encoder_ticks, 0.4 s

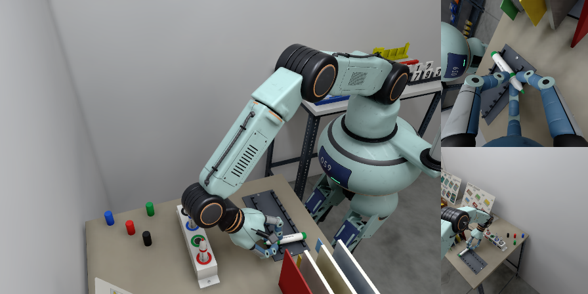R joints -14 57 68 16 88 13, 428 188 36, -67 14 -73, 74 -4 -68, 13, tips 0 -18 144, 11 5 146, -12 6 146. Torso joints 291. Base. Camera 772 593 759, -34 -70 -63, -90 44 0
1890,2693,2826,2228,3049,2200,13,0,-18,144,11,5,146,-12,6,146,291,0,0,2048

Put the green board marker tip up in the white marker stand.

1884,2556,2929,2194,2966,2174,0,0,-10,142,-6,-2,136,4,-2,136,291,0,0,2048
